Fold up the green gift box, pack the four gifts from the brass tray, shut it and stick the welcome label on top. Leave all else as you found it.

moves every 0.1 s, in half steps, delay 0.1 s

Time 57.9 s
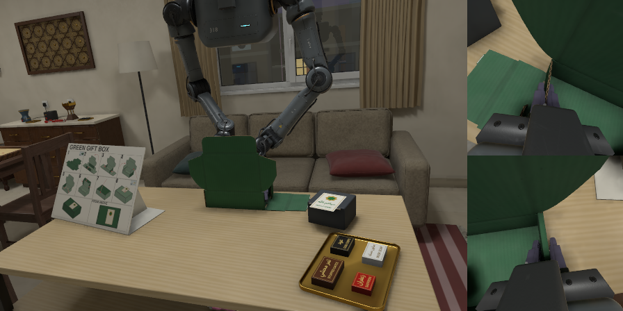C516 R465628554473581448406489531020e456534651 L515630535497575434400500505007e579530580

R497508503501502504492
R497508503501502504492
R497504503502502506492
R497500503
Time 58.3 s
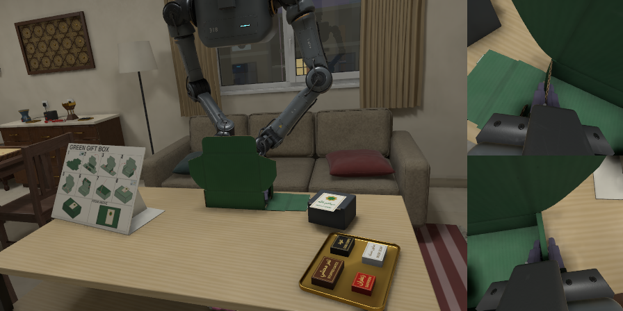C516 R464628554473581448406489531016e456534651 L515630535497575434400500505007e579530580

R497494503
R497490503
hold
hold
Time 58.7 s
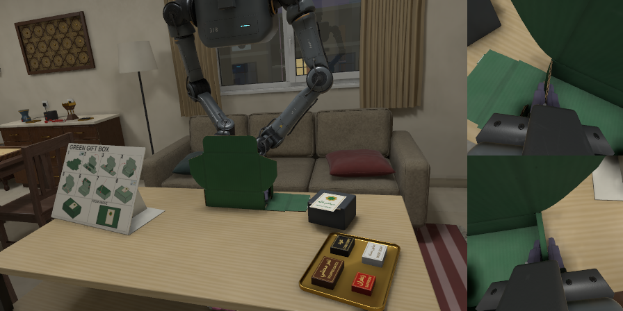C516 R465627554473581449406488531016e456534651 L515629535496575434400499505007e580530580

hold
hold
hold
R493500501
R491500502
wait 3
R494508502501502504506
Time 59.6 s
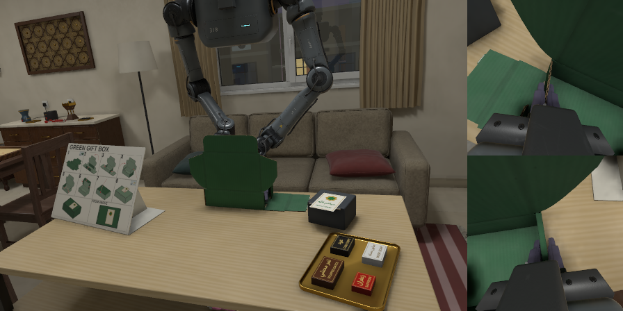C516 R464626555473581449406488532016e456534652 L515629535496575434400499505007e580530580

R494516502
R494522502
R496522501
R497528503502502506506
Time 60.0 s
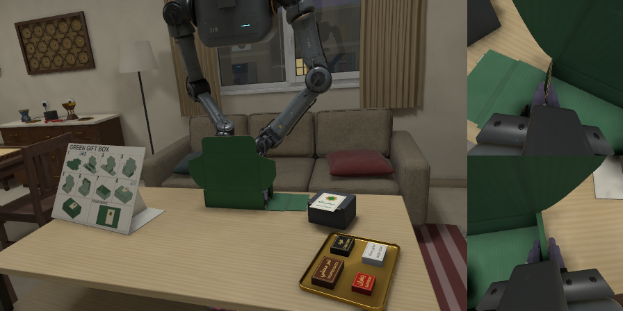C516 R464629554473581448406488531018e456534651 L515630535497575434400500505007e579530580

R497530503503502503500
R498524504500502497506
R500520503496500493500
R500518500492498488506
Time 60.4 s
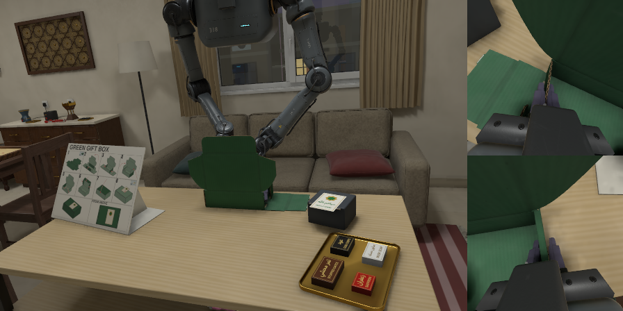C516 R464631555475583450406491533018e457534649 L515630535497575434400500505007e579530580

R500516500491498487506
R497516500491498492500
R496516501493498498506
hold
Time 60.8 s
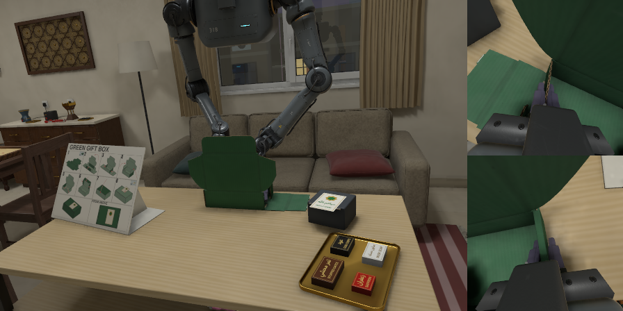C516 R465631554482584448406500534016e455534652 L515630535497575434400500505007e579530580

R496514501494496502506
hold
R496514501494498502506
hold
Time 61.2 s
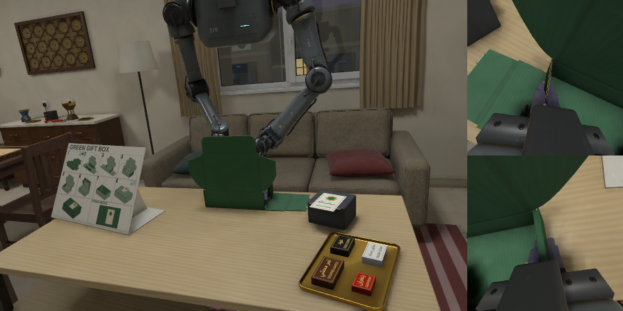C516 R465631554482584448406500533015e455534653 L515630535497575434400500505007e579530580

R496514501494498502506
hold
L500500503500500500500
hold
hold
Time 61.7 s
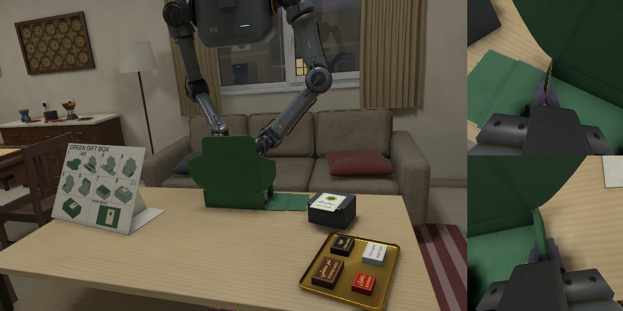C516 R465631554482584448406501533014e455534653 L515629535497575434400500505007e579530580

hold
R496510501494498502490 L498500501500500500515
R496506501
R496500501
R496496501 L500494506498502501500
L501462523496502501500
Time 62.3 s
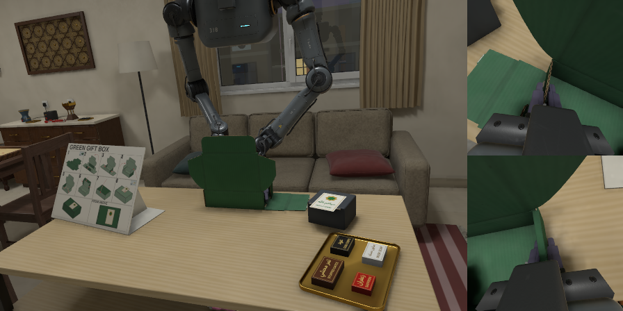C516 R464631555482583447405501533014e454534653 L515629535497575434400500505019e579530580

L508430540498502501500
L527424540511508504500e580468479
L546430529521518506500e614444471
R503500497 L559440513526526509500e634420472
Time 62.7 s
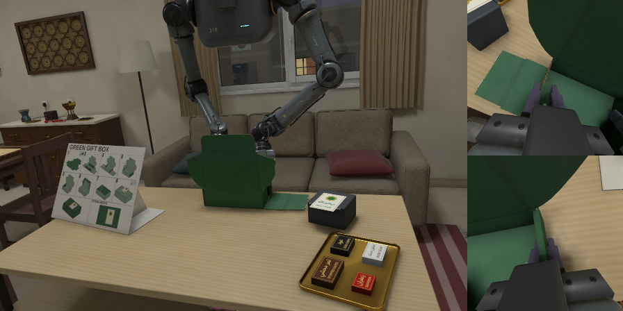C516 R464630555482582446405500532014e454534654 L520613544490579440401496512022e597523576

L562450508532530512500e637402475
L571462500530528514478e618394478
L584478491529524515500e594394481
L592498479526516518500e568408484
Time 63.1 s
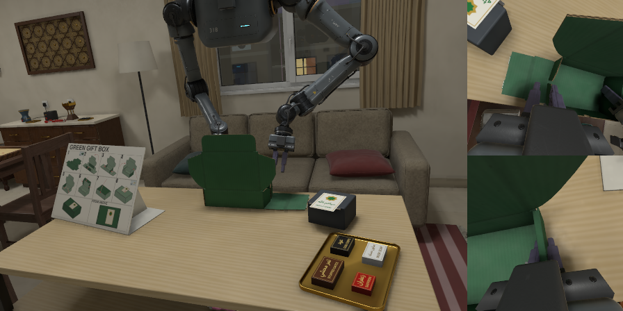C516 R464630555482582446405501532014e454534654 L533605544473587459405484528022e618507573

L596516468521508519500
L594528462517504517500
L590536460514504517500
L575550468513502518500
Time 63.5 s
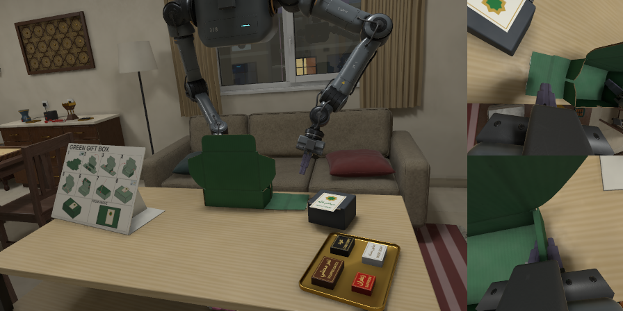C516 R464630555482582446405501532014e454534654 L553609537459588475411467530000e629491571

L550572478510500518500
L525566492506500513500
L507532499
hold
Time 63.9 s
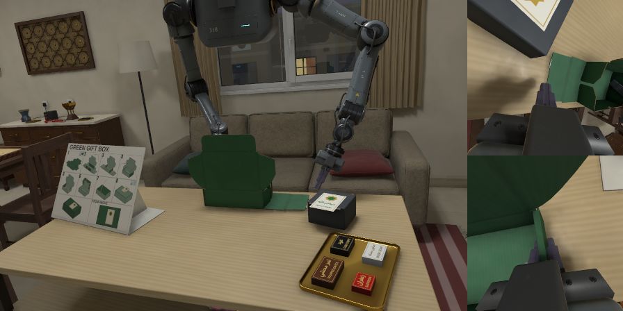C516 R464630555482582446405500532014e454534654 L563622533449584480415455528000e626496571

hold
hold
L500502500
hold
R503502500
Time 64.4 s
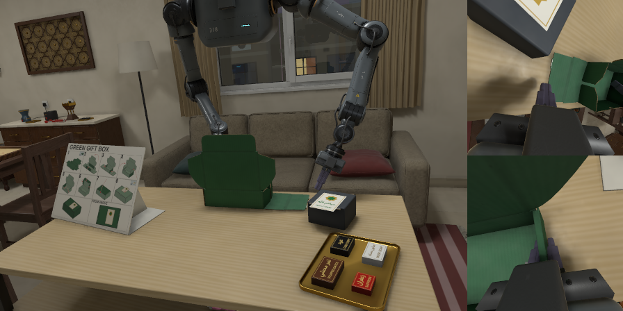C516 R464630555482582446405500532014e454534654 L563622533450584480415456528000e625497571

hold
R503502500498500501500
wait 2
R502502499496500495500 L498518501501500502500
R500500500494500490500 L494534502503500503500
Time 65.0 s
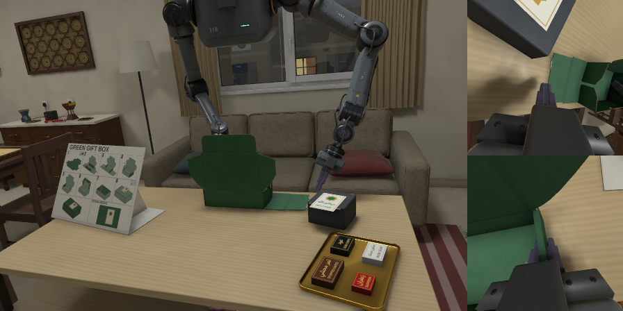C516 R464630555482582446405500532014e454534653 L563622533450584480415456528000e625497571

R497500500494500487500 L490540503501500504500
R498500501495500488500 L490538501501500504500
R498500501496500493500 L481524506
L469508510
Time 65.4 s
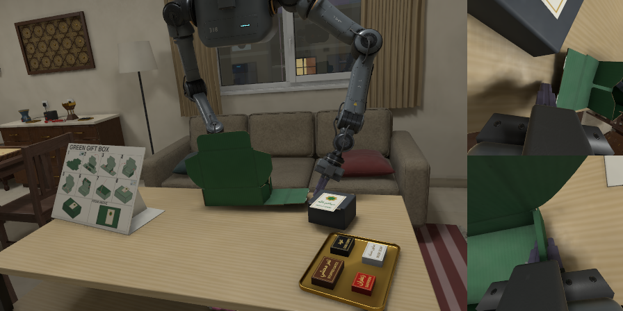C516 R464630555489582444406509532014e452534656 L561630533447583481416453528000e620504571

L464502513e492506494
L465498511
L472480508
R506500498497500500500 L474462509500500500500
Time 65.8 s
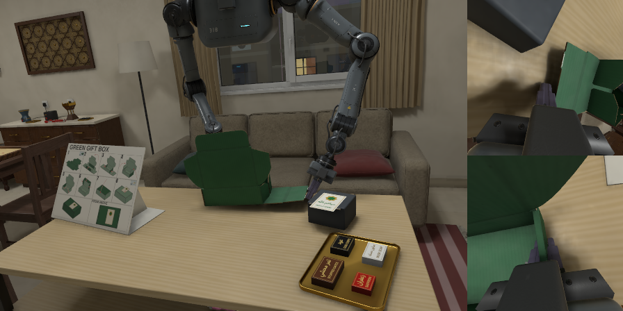C516 R464630555489582444406510532014e451534657 L555631536447583481416453528000e618506571

R503500497500500506500 L474446506497500490500
R503500497502500512500 L464432510492500478500
R503502497503500513500 L448426516486498468500
R504502499502500512500 L437428519480498462525
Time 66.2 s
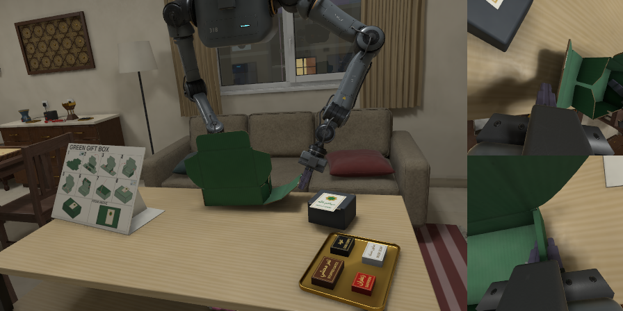C516 R464630555486582445405506532014e452534655 L548620538454586479413461529000e623500570

R500500500499500508500 L434446515476498457500
R500502500 L440468509474498457540e445552491
R500502500 L444482508479498473540e447546490
L451486505485498492540
